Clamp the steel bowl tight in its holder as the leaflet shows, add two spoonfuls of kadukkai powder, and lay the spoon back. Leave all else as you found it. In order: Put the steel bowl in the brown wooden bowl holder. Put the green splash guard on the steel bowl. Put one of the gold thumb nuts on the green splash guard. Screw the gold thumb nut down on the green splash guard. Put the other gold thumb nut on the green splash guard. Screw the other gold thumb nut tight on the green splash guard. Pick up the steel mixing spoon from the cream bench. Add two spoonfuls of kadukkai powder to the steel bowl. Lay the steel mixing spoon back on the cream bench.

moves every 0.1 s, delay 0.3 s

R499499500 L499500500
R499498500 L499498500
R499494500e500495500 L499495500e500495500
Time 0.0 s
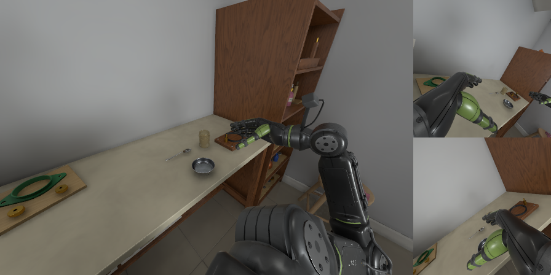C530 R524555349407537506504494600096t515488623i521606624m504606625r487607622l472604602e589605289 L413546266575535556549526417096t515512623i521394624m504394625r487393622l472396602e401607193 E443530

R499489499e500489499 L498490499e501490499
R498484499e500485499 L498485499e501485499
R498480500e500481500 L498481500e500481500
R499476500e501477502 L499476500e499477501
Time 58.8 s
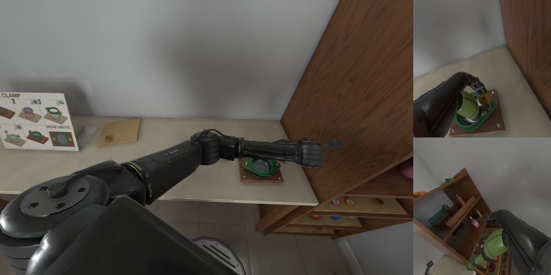C547 R622548215498537593600494504096t515488623i521606624m504606625r487607622l472604602e567598145 L581627337524597505521500402024t515472624i523433625m507433625r490458556l478458551e498586319 E529547

L499508499e503497499
L499509499501500502500e504495499
L499507500e505496499
L500506499500500501500e503496500
L499505500e503495501
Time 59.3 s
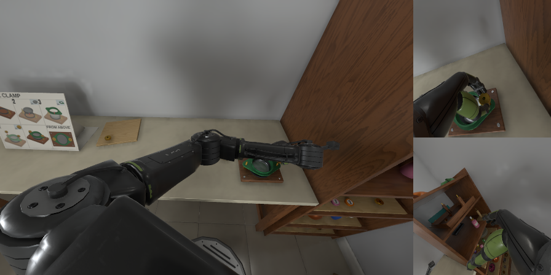C547 R622549215498537593600494504096t515488623i521606624m504606625r487607622l472604602e567599145 L581631337522597506521501402024t515472624i523433625m507433625r490458556l478458551e499585319 E529547

L499504500e502495501
L499504500e501497500
L499505500e501500499
L499506500
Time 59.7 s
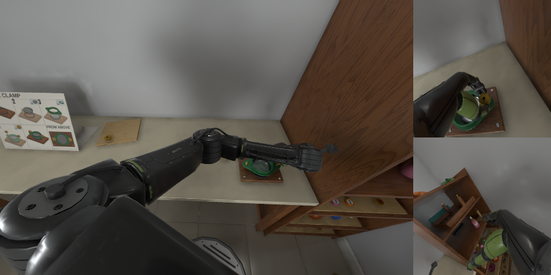C547 R622548215498537593600494504096t515488623i521606624m504606625r487607622l472604602e567598145 L581634337521598506521502402024t515472624i523433625m507433625r490458556l478458551e499584319 E529547

L499506500
L499504500t500481494i500509498r500499500
L498502500
hold
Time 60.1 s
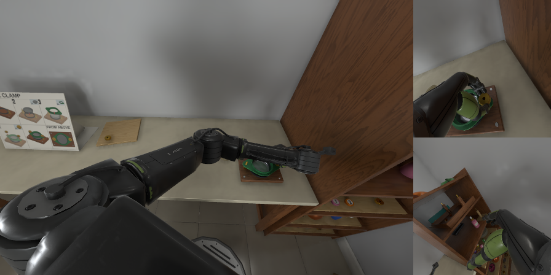C547 R622548215498537593600494504096t515488623i521606624m504606625r487607622l472604602e567599145 L581636337521598506521501402024t515472624i523434625m507433625r490458556l478458551e499584319 E529547

hold
L498502501500508500500
L498502501500516500500
L498502501500519500500
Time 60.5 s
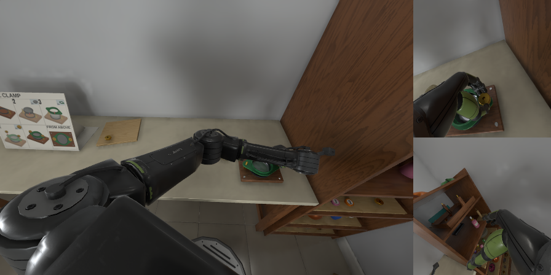C547 R622548215498537593600494504096t515488623i521606624m504606625r487607622l472604602e567599145 L581636337521598506521502402024t515472624i525434625m507433625r490457556l478458551e500584319 E529547

L498502501500519501500
L499502502500519501500
L499502502500519500500e484496511
L498502501500519500500
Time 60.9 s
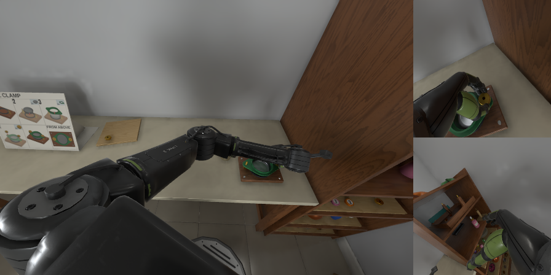C547 R622548215498537593600494504096t515488623i521606624m504606625r487607622l472604602e567599145 L581636337522598501496502400024t515472624i525434625m507433625r490457556l478458551e493584323 E529547

L499502502499518500500
L499502501499512500500
Lt502481494m499509497
hold
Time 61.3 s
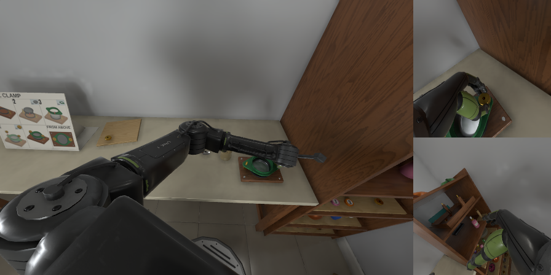C547 R622549215498537593600494504096t515488623i521606624m504606625r487607622l472604602e567599145 L581636337521598496472502404023t514472624i525434625m507433625r490457556l478458551e488583327 E529547

hold
L499501501500500502500t501490498i499504499m500505499
L499500501500500504500t500501500i500501500m501500500
L500499501500500507500t500502500i500498500m500498500
L500498501499500509500t500504500i500496500m500496500
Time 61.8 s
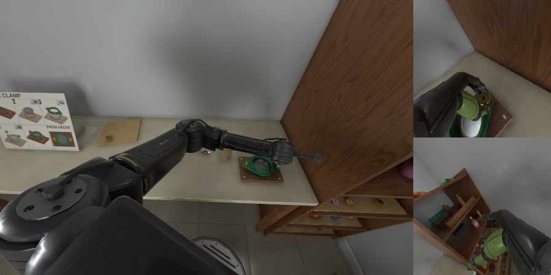C547 R622549215498537593600494504096t515488623i521606624m504606625r487607622l472604602e567599145 L581636337521598494465502406023t515472624i525434625m506433625r490457556l478458551e486582328 E529547

L497495502499500510500t500509500i500489500m500489500r500501502l500501501
L492492504500500509500t500510500i499489500r500500504l501502505
L486494504500500508500i499493500r500501504l500501504
L482497502500500508500t500503500r500502506l501502504
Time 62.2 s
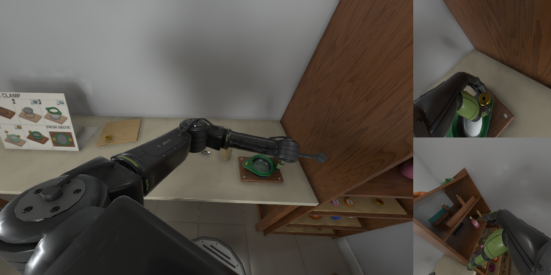C547 R622549215498537593600494504096t515488623i521606624m504606625r487607622l472604602e567599145 L581636337512599494465498406029t515475624i525432625m506431625r490457556l478458551e489581327 E529547

L486500496r500502505l501501504e498496503
L495501490r500501504l501501504
L505501487
L513500487r500500502
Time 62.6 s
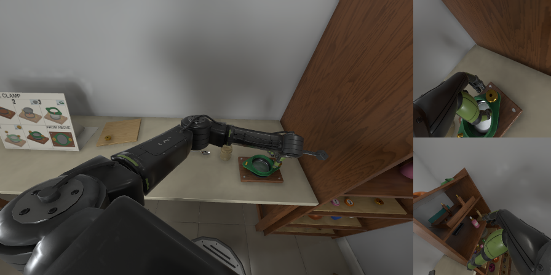C547 R622548215498537593600494504096t515488623i521606624m504606625r487607622l472604602e567599145 L575634338498600493466493406048t514485624i524422625m506421625r490459562l478461556e490577328 E529547

L517499489r500500501
L518498488i500505500
L515498487i500508500m500501500
L511498485
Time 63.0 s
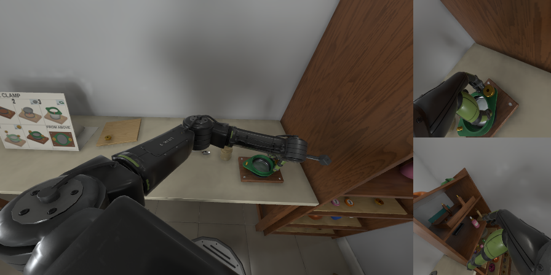C547 R622548215498537593600494504096t515488623i521606624m504606625r487607622l472604602e567599145 L577635334497600494467493406051t515485624i523417625m506421625r490460566l479461559e495578325 E529547

L505499484i500504500m501509499
L500500483i500499500m500513498
L494500480m499516498
L487500480m498518497e496500503
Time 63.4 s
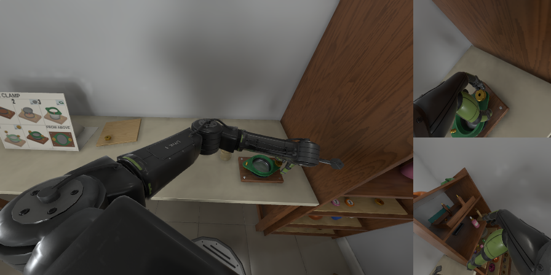C547 R622549215498537593600494504096t515488623i521606624m504606625r487607622l472604602e567599145 L583635330498600494466494406052t515485624i524423625m507411626r490460566l479461559e499578321 E529547

L475498487m498513497
L469496496m499499500
L467497512m500494502
L472499526
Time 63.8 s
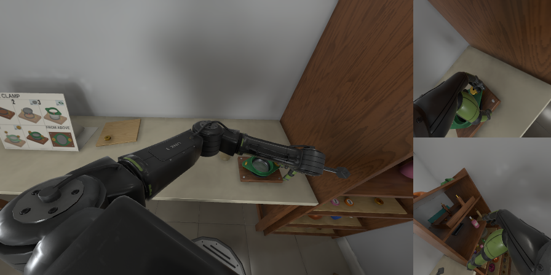C547 R622548215498537593600494504096t515488623i521606624m504606625r487607622l472604602e566599145 L580635323498600494466494406045t515485624i524422625m507427624r490460566l479461559e496578324 E529547

L486499532m500497501
L501500530
L513501519
L518502506
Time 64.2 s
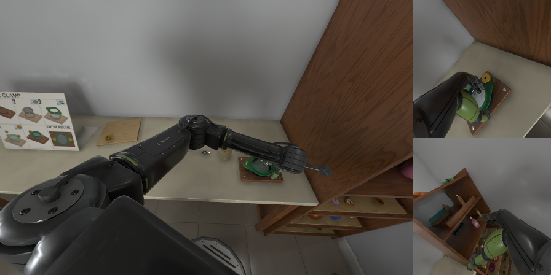C547 R622548215498537593600494504096t515488623i521606624m504606625r487607622l472604602e567598145 L568634329498600494466493406047t515485624i524422625m506423625r490460566l479461559e486578330 E529547

L519502496e520498490
L517501491e519497490
L517498489
L518498488
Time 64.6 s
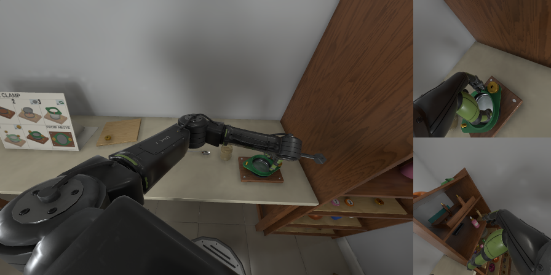C547 R622548215498537593600494504096t515488623i521606624m504606625r487607622l472604602e567598145 L573635335498600493466493406048t515485624i524422625m506422625r490460566l479461559e489578328 E529547

L515498487i501507500
L511498484i501506499
L505499483i500502500m501508499
L500500482i500499500m501512498
